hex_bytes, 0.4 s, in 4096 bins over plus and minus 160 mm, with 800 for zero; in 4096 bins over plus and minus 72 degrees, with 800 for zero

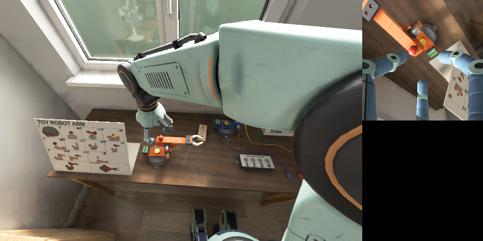R -99 421 283, -1 100 4, -97 0 -26, 54, tips 0 -35 147, 30 18 146, -30 17 147. Base. Camera 724, 0 78 63, 100 0 0

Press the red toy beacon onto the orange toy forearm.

done
